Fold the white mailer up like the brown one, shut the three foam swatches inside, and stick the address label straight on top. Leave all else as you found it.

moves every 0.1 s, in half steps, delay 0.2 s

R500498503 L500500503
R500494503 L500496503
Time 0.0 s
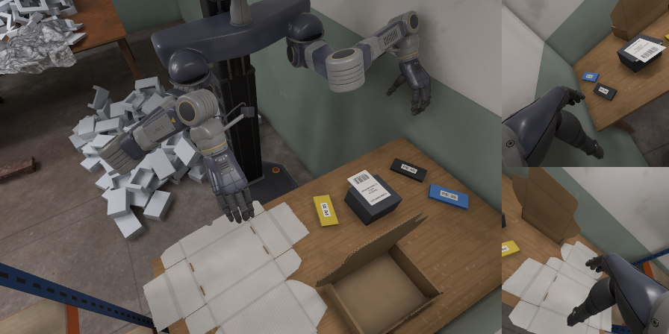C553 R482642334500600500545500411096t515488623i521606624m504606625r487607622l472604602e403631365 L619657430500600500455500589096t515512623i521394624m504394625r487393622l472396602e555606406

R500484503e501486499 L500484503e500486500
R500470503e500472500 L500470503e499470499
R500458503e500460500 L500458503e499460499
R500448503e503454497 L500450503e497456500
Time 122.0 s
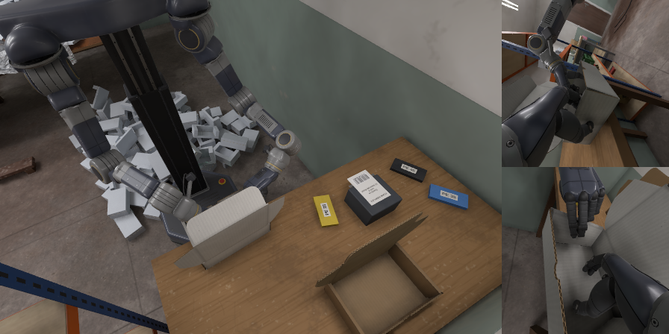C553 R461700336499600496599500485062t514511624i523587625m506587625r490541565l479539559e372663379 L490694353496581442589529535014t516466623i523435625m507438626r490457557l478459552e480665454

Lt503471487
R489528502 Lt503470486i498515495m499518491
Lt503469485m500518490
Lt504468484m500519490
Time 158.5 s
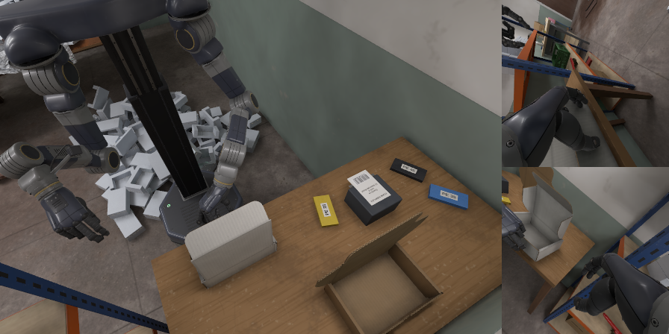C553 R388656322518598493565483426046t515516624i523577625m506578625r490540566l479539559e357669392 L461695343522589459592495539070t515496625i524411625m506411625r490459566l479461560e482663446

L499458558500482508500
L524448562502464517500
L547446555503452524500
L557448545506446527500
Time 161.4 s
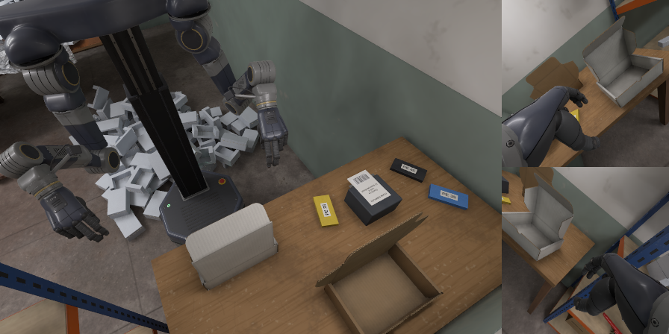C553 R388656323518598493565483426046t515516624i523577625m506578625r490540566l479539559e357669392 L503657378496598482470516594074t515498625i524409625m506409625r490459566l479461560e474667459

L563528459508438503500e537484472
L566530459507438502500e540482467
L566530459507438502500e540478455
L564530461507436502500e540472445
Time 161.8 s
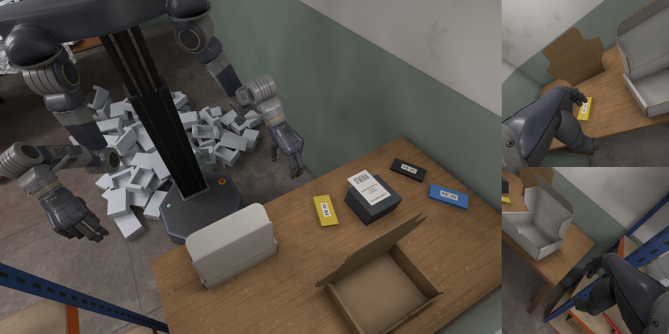C553 R388656322518598493565483426046t515516624i523577625m506578625r490540566l479539559e357669392 L516664370500599487433509574078t515500625i524407625m506407625r490459566l479461560e479665455

L566528459507436502500
L566530459508438503500
L566532459507438505500
L564536461506440503500
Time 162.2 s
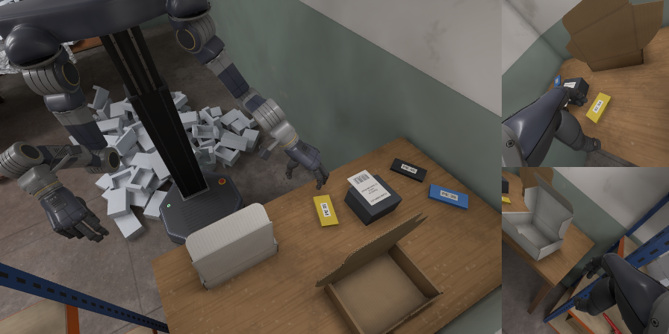C553 R388656322518598493565483426046t515516624i523577625m506578625r490540566l479539559e357669392 L530671361502600494407504536078t515500625i524407625m506407625r490459566l479461560e488659443

L560554468507448502500
L552572477506458500500
L534572490503476500500
L517558498500492500500
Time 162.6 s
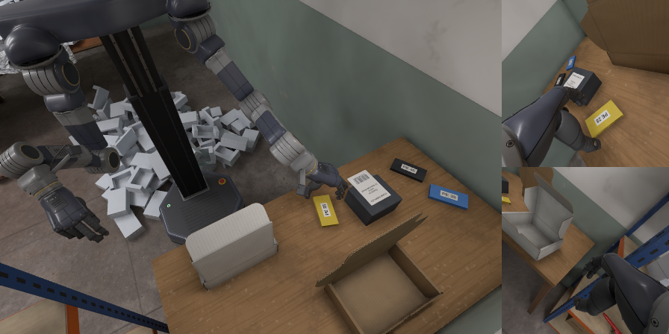C553 R388656322518598493565483426046t515516624i523577625m506578625r490540566l479539559e357669392 L545683352500600500400500492078t515500625i524407625m506407625r490459566l479461560e493648424

R498498504 L506534503
hold
hold
hold
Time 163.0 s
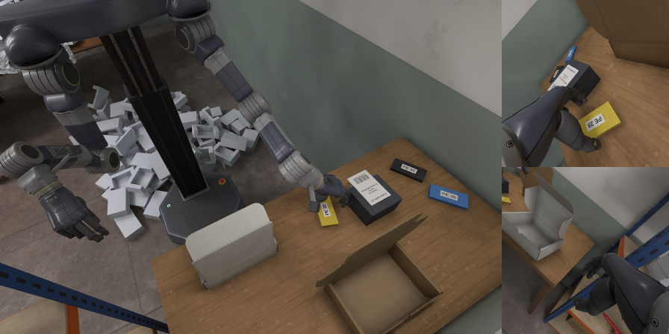C553 R388656323518598493565483426046t515516624i523577625m506578625r490540566l479539559e357669392 L548692352500600501401500488078t515500625i524407625m506407625r490459566l479461560e492647422

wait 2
L499498501
hold
L497496500
hold
L499498501
hold
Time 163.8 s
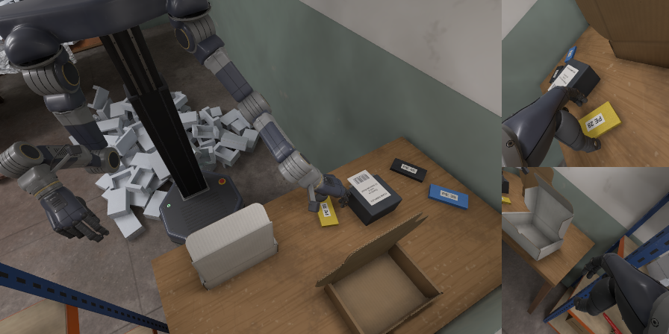C553 R388656323518598493565483426046t515516624i523577625m506578625r490540566l479539559e357669392 L548691352500600500401500488078t515500625i524407625m506407625r490459566l479461560e492648423

L500506503t500492500i500509500m500509500
L500516503t500489500i500513500m500512500
L497526503t500489500i500513500m500512500
L498528504t500490500i500505500
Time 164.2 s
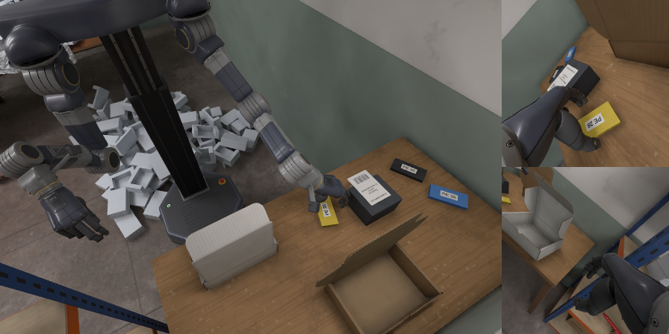C553 R388656323518598493565483426046t515516624i523577625m506578625r490540566l479539559e357669392 L548692352500600500401500488069t515496625i524412625m506411625r490459566l479461560e492648423

L500528503t500497500i500505500m500505500
L499526501t500498500i500504500m500504500
L499518501t500501500i500501500m500501500
Lt500493499i500501500m500501500r500500499l500500499
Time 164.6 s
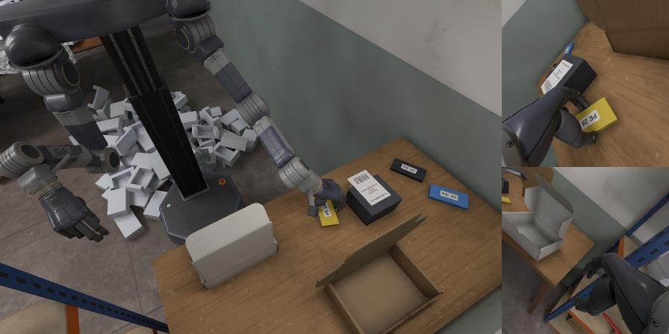C553 R388656323518598493565483426046t515516624i523577625m506578625r490540566l479539559e357669392 L548698352500600500401500488051t515487625i524421625m506421625r490459566l479461560e491648423

L499500501t501488499i500502500m500502499r500500497l500500497
Lt501488499i500503500m500503499
L499500501t501487499i499506500m500506499r500500497
Li499507499m500507499r500500497l501499498
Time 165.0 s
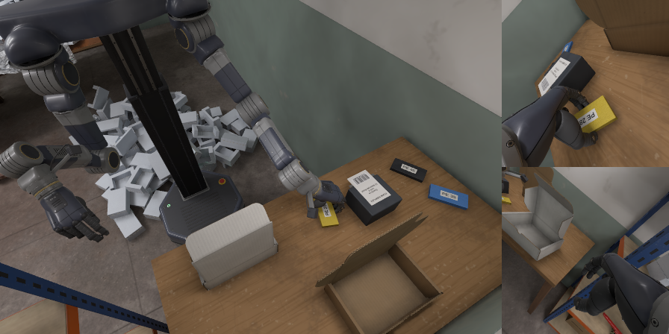C553 R388656323518598493565483426046t515516624i523577625m506578625r490540566l479539559e357669392 L548700352500600500401500488050t515486624i524421625m506421625r490459564l479461558e491649423

Li499508499m500507499l501499498
Lr499500497l501499498
Lr499500497l500500498
Lt500488498m500506499l500500498
Lt500487498r500499497l500500498
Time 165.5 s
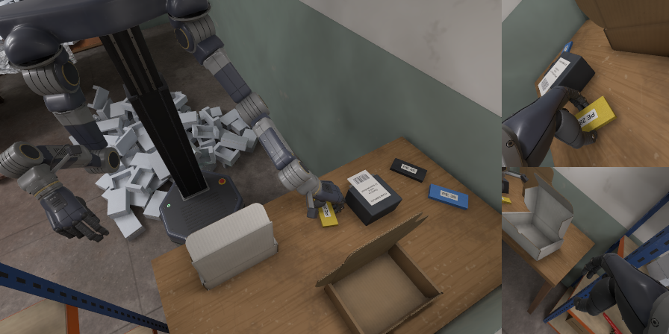C553 R388656323518598493565483426046t515516624i523577625m506578625r490540566l479539559e357669392 L548700352500600500401500488045t515484624i523424625m506423625r490459560l479460555e491649422

L500486503t500489498l500499498e508496503
L497460503t500491499i500505500
L491430502499504499500t500494500i500504500m500504500r500499499l500499499
L482404501500508500500t500497500i500502500m500502500r500499500
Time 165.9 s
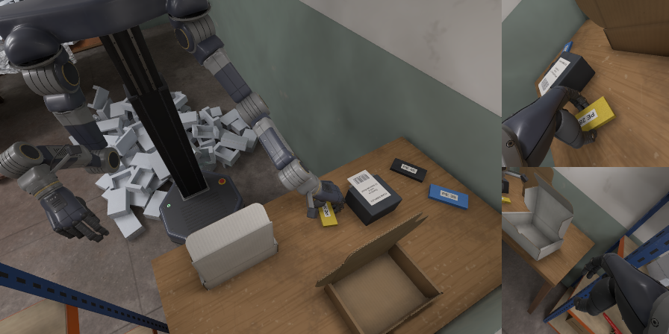C553 R388656323518598493565483426046t515516624i523577625m506578625r490540566l479539559e357669392 L548700352500600500401500488043t515482624i523424625m506424625r490459557l478459552e491649423

L460404504500518500500t500498500r500500502l501500501
L430426506499536499500i500501500m500501500r500500503l501501503
L406456510500550497500t501499500r500501504
L398476509500558497500i501500500r500501503l500501503e479538551
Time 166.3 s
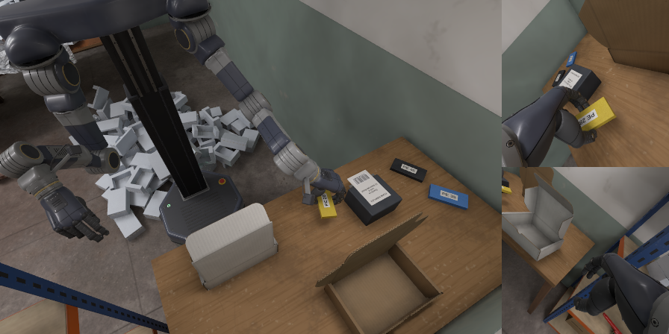C553 R388656323518598493565483426046t515516624i523577625m506578625r490540566l479539559e357670392 L543682352501600500400501495042t515483624i523425625m506425625r490458557l478458552e493649425

L395488509499560499500r500501503l500501503
L396494510500560500500t500499500m500500499
L395494509500560500500i499501500r500500502
L396492510499560499500r500500502l500500501
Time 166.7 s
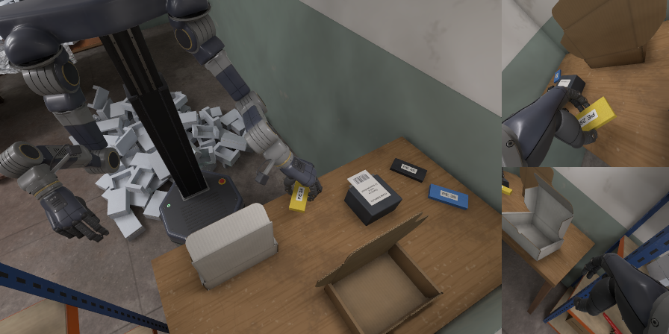C553 R388656323518598493565483426046t515516624i523577625m506578625r490540566l479539559e357669392 L523675354503600498406503535044t516483625i524424626m506425626r490459561l478460556e488657436

L395492506499558499500m500501500
L394494499499556499500t500498499e483512520
L398498479499548499500t500496499
L406502450500536500500m500502500r500500499l501500499
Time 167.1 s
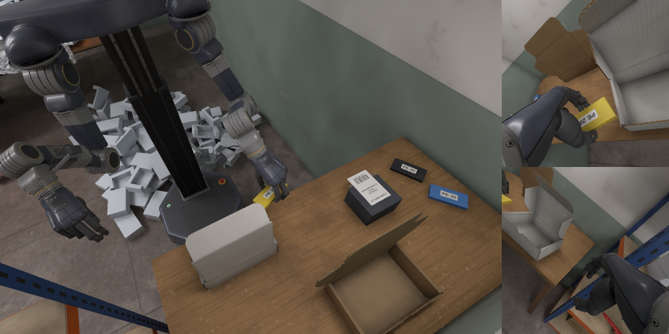C553 R388656323518598493565483426046t515516624i523577625m506578625r490540566l479539559e357669392 L500674355503600497431504572045t516484625i523424626m506424625r490459564l478460557e480664444

L419506422500522500500t500493499i500503499m500503499r500500498l501500498
L432512405500510500500r500500497
L445524404r500500497l500500498
L459544413500500503500i500503500m500503500l500499498
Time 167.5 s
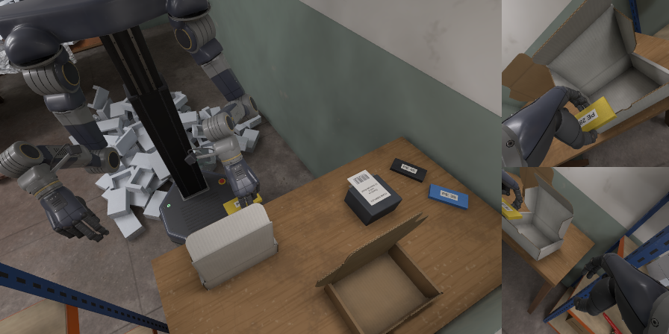C553 R388656323518598493565483426046t515516624i523577625m506578625r490540566l479539559e357669392 L479674345503600496454505589044t515484624i523424626m506424625r490459563l479460557e481662438

L476564435503498503500t500493500i500504500m500504500r500499498e494480454
L496576463504498504500r500499498l500499498
L506572483504498504500t500495500i500503500
L510558493t500496500i500502500m500502500
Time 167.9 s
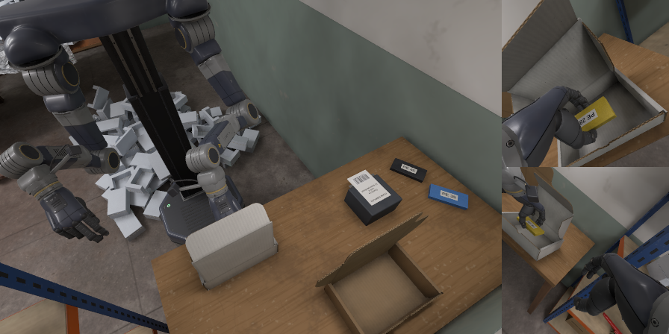C553 R387656322518598493565483426046t515516624i523577625m506578625r490540566l479539559e357669392 L470684326502600498456503590043t515483624i524425625m507424625r490459560l479460554e481656423

L506542497t500497500i500501500r499500501l500501501
L501534501500500500500t500498500m500501500r499500502l500501502
L500522503r500500503l501501503
Lt500498499
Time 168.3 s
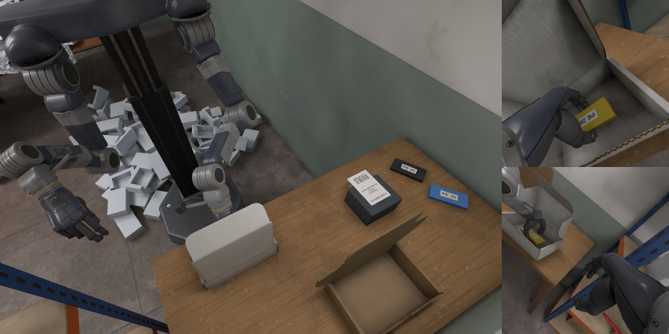C553 R388656323518598493565483426046t515516624i523577625m506578625r490540566l479539559e357670392 L471697323500600500455500589043t515483625i524425626m507425626r490459559l478460553e479657423

Lr500500502l501500502
L500500503t500498500r500501502l500500502
Li500500499m500500499
Lt500498500
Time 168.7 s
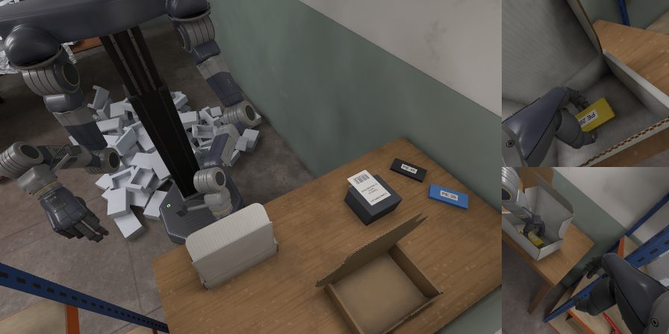C553 R387656323518598493565483426046t515516624i523577625m506578625r490540566l479539559e357670392 L471699323500600500455500589044t515484624i524425626m507425626r490459562l479460556e479657423

Lr500500501l500500501
L503500503t500496499i500501500m500501500
Lt501491499i499503500m499504500r500500499l500500499
Lt501487498i499506500m499506499r500500497l501500498
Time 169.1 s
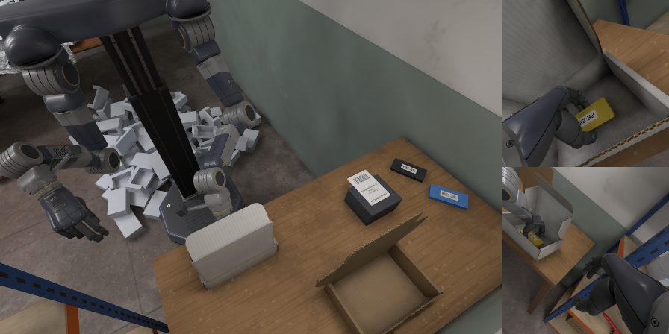C553 R387656323518598493565483426046t515516624i523577625m506578625r490540566l479539559e357670392 L471700324500600500455500589045t515484624i524424625m507424625r490460564l479460558e479657423

Lt501489499
Lt501491499i500505500m500505499r500500497l501499498
Lt500495500i500503500m500503500l500500498
Lt500499500i500501500m500501500r500500501l500500501
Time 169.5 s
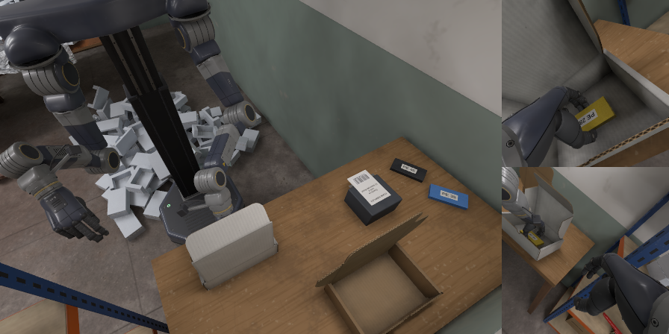C553 R387656323518598493565483426046t515516624i523577625m506578625r490540566l479539559e357669392 L471700323500600500455500589042t516482624i524425625m506425625r490460562l479460556e479657424

Lt500501500i500499500m500499500
Lt500502500i500497500m500497500
Lt500503500i500496500m500496500
Lt500504500i500494500m500495500
Lt500512500i500486500m500486500r500500502l500500501
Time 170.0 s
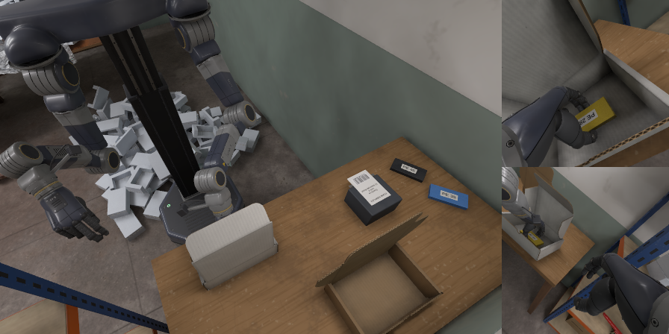C553 R387656323518598493565483426046t515516624i523577625m506578625r490540566l479539559e357669392 L471700324500600500455500589046t515484624i524424625m506423625r490460562l479460556e479657424

Lt500515500i500479499m500479499l500500502
Li500479498m500479499r500500502
Li500491499m500485499r500500502
L499500501i500502500m500492499l500501501
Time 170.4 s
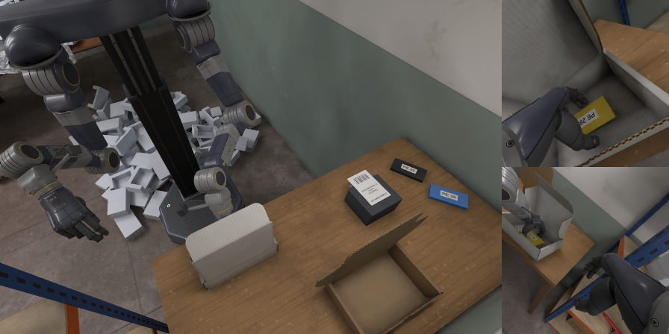C553 R387656323518598493565483426046t515516624i523577625m506578625r490540566l479539559e357669392 L471700324500600500455500589075t515497625i524406625m506407625r490460564l479460558e479657424

Li500506501m500497500
L500494503m500501500
L500474503t500496500i500503501m500503501
L500450503499500499500t500491501i500504501m500507501r500500498l501500499
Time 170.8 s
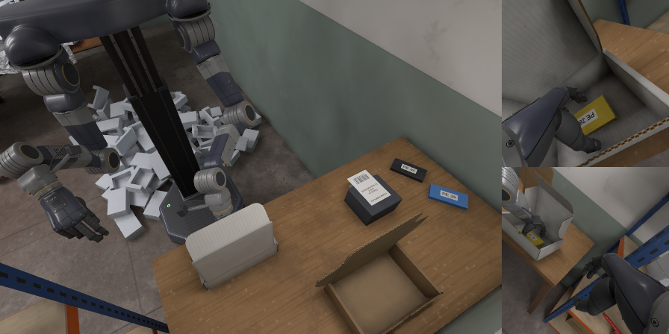C553 R387656322518598493565483426046t515516624i523577625m506578625r490540566l479539559e357670392 L471700324500600500455500589085t515501624i524405625m506396624r490460565l478461559e479657424

L495424513494500497500t500487501i500506501m500509501r500500497l501499497e513492499
L493412528490500495500t500503500i500499500m500506501r500500501l500500501e514500512
L507420556490500495500e511514539
L526436582492500497500l500500502e505526563
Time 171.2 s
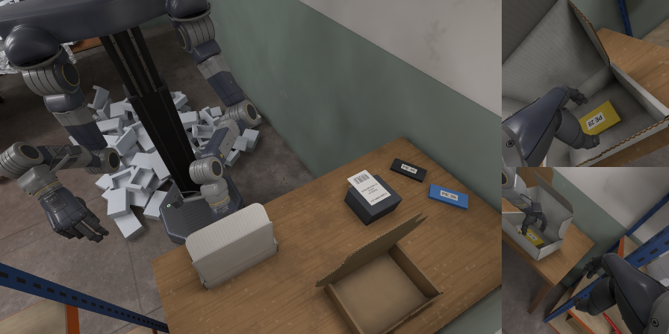C553 R387656322518598493565483426046t515516624i523577625m506578625r490540566l479539559e357669392 L471687325502600497455503589069t515491625i524410626m506405625r490460563l479461557e480656423

L545456597
L556472606499502499500
L558474609500504500500
L554470610499508501500
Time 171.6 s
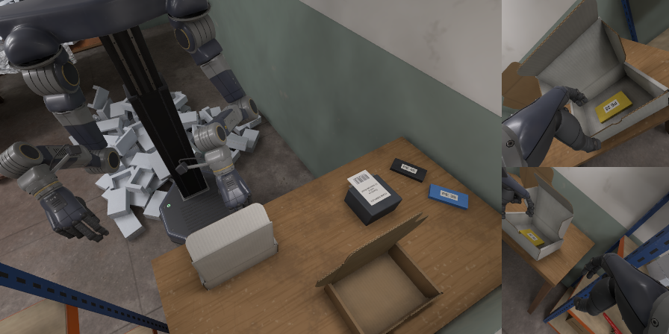C553 R387656323518598493565483426046t515516624i523577625m506578625r490540566l479539559e357669392 L477675342504600492455509589079t515500625i524406626m506406626r490460566l479461560e481661436

L550460609496514504500
L547450609493520504500
L542446605491524505500
L538448598491524505500e489502532
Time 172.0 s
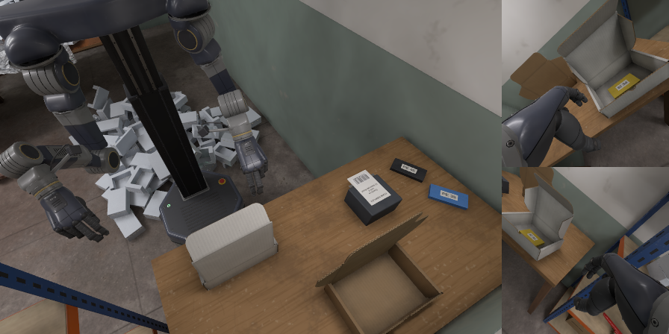C553 R388656323518598493565483426046t515516624i523577625m506578625r490540566l479539559e357669392 L488667366501599488462512592079t515500625i524406626m506406626r490460566l479461559e472668454

L530458578493518504500e505498523
L523470555494514503500
L511484530
hold
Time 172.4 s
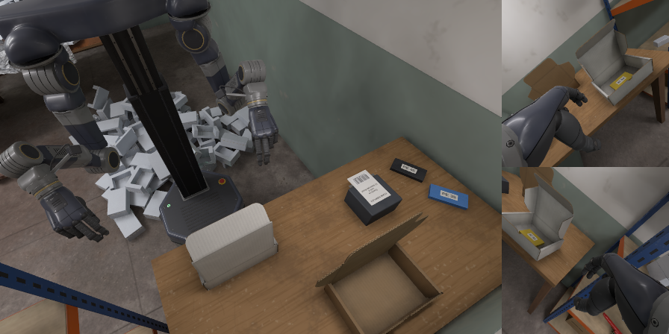C553 R388656323518598493565483426046t515516624i523577625m506578625r490540566l479539559e357669392 L496657384497598482476517596079t515500625i524406626m506406626r490460566l479461559e467669461

hold
hold
B501503498
B502511492
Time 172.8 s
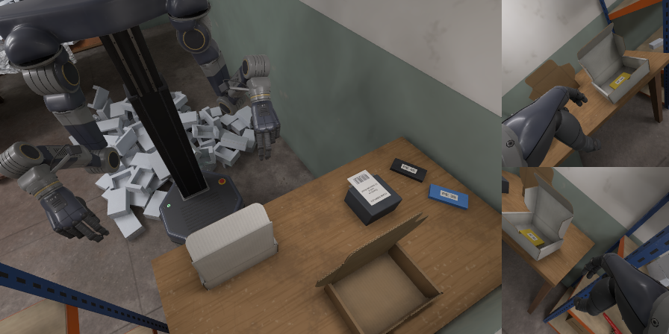C553 R388656323518598493565483426046t515516624i523577625m506578625r490540566l479539559e357669392 L496656386496598481478517596079t515500625i524406626m506406626r490460566l479461559e468669462

B505523484
L507502505 B508535475
B511545468
B513553463
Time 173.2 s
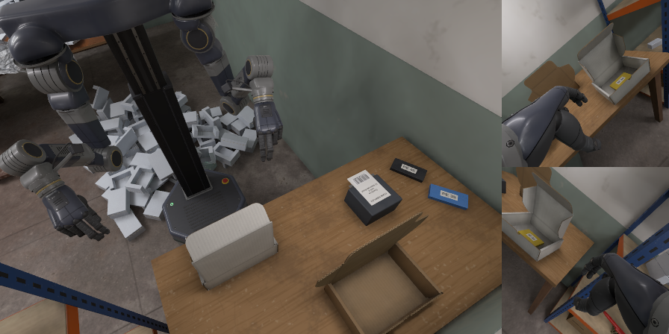C553 R388656324518598493562483424046t515516624i523577625m506578625r490540566l479539559e360669394 L499656384496598482481517597079t515500625i524406626m506406626r490460566l479461559e473669462

B515558459
B516561456
B516561455
B515559457
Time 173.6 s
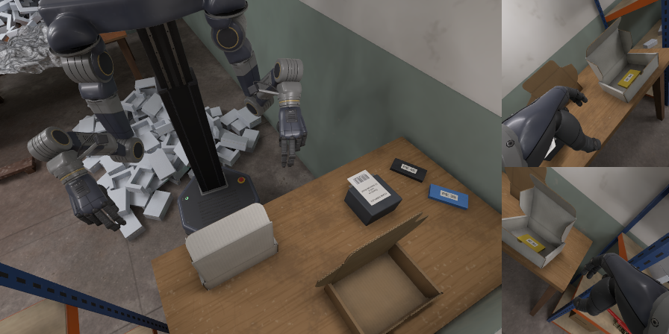C553 R399656331517598490553483417046t515516624i523577625m506578625r490540566l479539559e377669402 L516656377493598482492517598079t515500625i524406626m506406626r490460566l479461559e496669458

B514555461
B512548466
B510539472
B507529479
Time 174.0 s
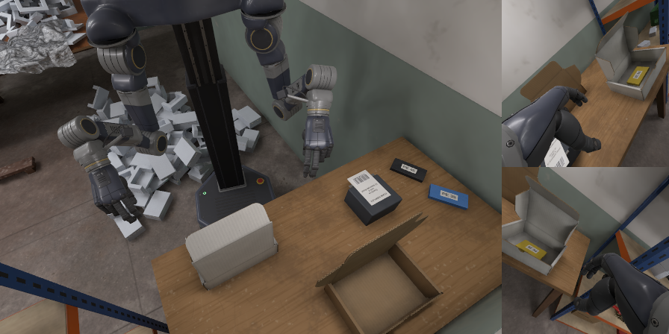C553 R410656336515598488542483411046t515516624i523577625m506578625r490540566l479539559e397669410 L532656368490598483505517598079t515500625i524406626m506406626r490460566l479461559e522669449

B504517487
hold
hold
hold
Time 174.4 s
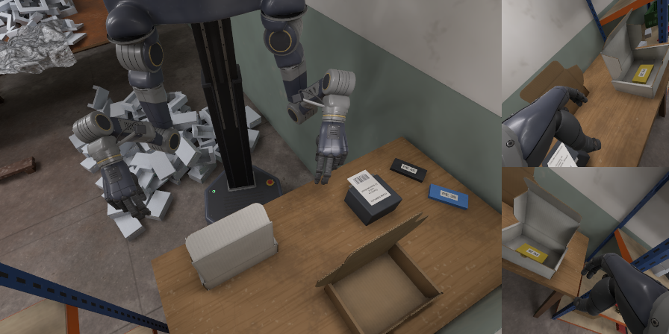C553 R415656338514598487537483409046t515516624i523577625m506578625r490540566l479539559e407669413 L538656362489598484510517598079t515500625i524406626m506406626r490460566l479461559e535669444

hold
hold
hold
hold
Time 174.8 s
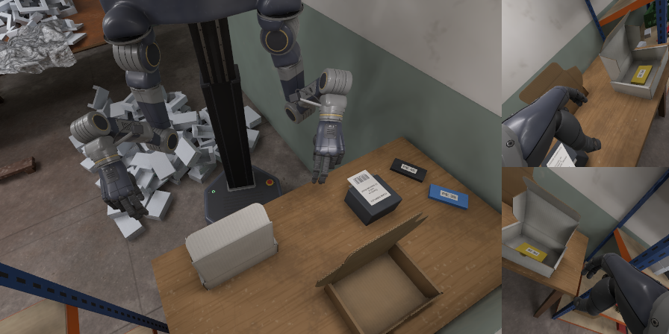C553 R413656338515598487537483409046t515516624i523577625m506578625r490540566l479539559e407669413 L537656363490598484510517598079t515500625i524406626m506406626r490460566l479461559e534669444

hold
hold
R480500508 L518504508499484501500t500499500
R463500512 L539510513498466504500t500495500i500502500m500502499r500500499l500500499
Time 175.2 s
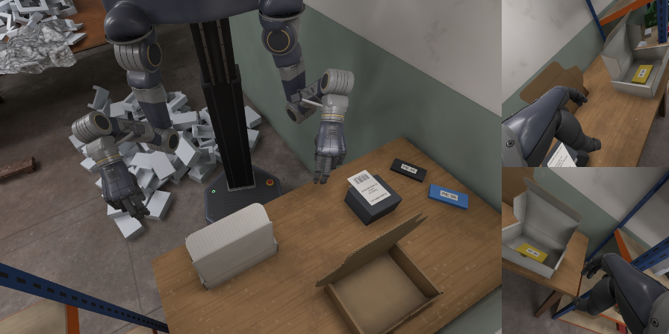C553 R414656338515598487537483409046t515516624i523577625m506578625r490540566l479539559e407669413 L537656363490598484510517598079t515500625i524406626m506406626r490460566l479461559e535669444

R447498519 L554512521495454507500t500499500i500501500m500501500r499500500l500501500
R440498520 L564514523495444507500t500494500i500503500m500503499r500500499l500500499
R447500519 L568516525495440507500t500503500i500499500m500499500r500500501l500500501
R460500515 L570518523495440507500i500499500
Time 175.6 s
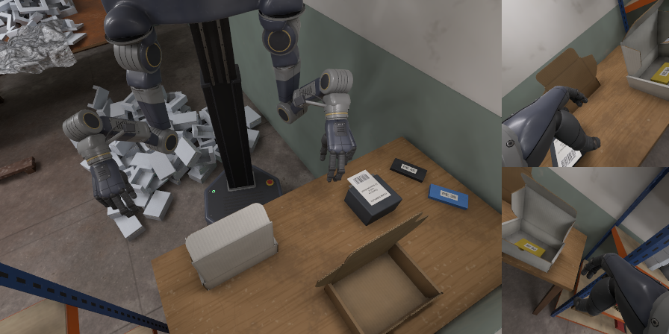C553 R405656341515598487537483409046t515516624i523577625m506578625r490540566l479539559e406669413 L547658365491597479483519597075t515497625i524407626m506407625r490460566l479461559e527671446

R478498509 L570518523495440507500
L570516523495438507500
L571516525495438507500
R501500501 L570518523495440507500
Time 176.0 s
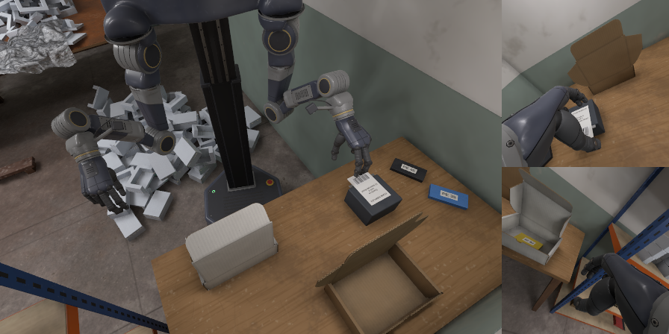C553 R398656343515598487537483409046t515516624i523577625m506578625r490540566l479539559e404669412 L562662370496596473441520578078t515500625i524407626m506406625r490460566l478461560e515671448

L570518523495440507500
L568516522495440507500
L570516520495438507500
L571516522495438507500
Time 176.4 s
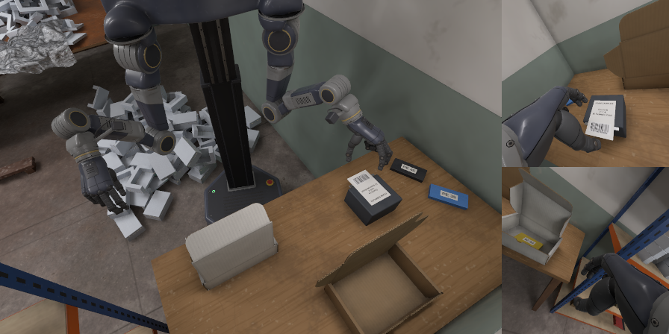C553 R398656343515598487537483409046t515516624i523577625m506578625r490540566l479539559e404669412 L578666375504595469411518543078t515500625i524407626m506406625r490460566l478461560e513671449

L570516523495440507500
L568516522495440507500e563494489
L568516522495438507500e571490487
L571516522495438507500
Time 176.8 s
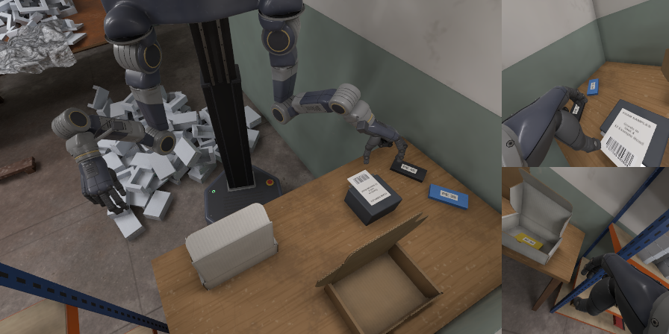C553 R398656343515598488537483409046t515516624i523577625m506578625r490540566l479539559e404669412 L593670379513595470401513499078t515500625i524407626m506406625r490460566l478461560e521671447

L570516520495440507500
L570516520495440507500
L568518522494438508500
L567522520494440508500
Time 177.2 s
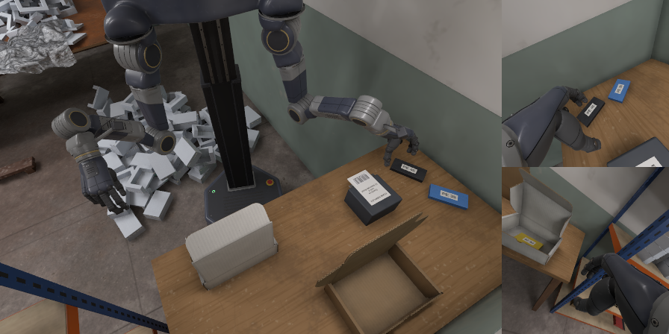C553 R398656343515598487537483409046t515516624i523577625m506578625r490540566l479539559e404669412 L609674384521595475411507454078t515500625i524407626m506406625r490460566l478461560e537668442

L561544523495448507500
L551564524498460504500
L530566518499478501500
L512554511e497504508
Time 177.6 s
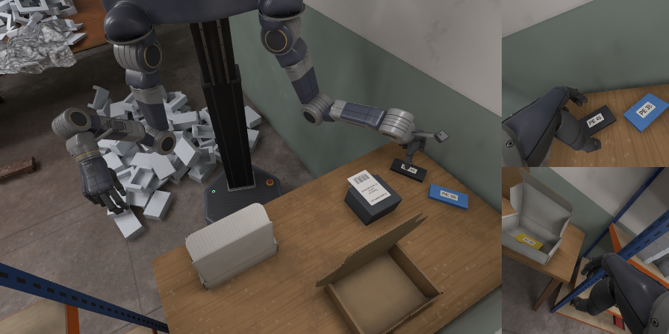C553 R398656343515598488537483409046t515516624i523577625m506578625r490540566l479539559e404669412 L623682388524595481438501422078t515500625i524407626m506406625r490460566l478461560e548663435

L501532507
hold
hold
hold
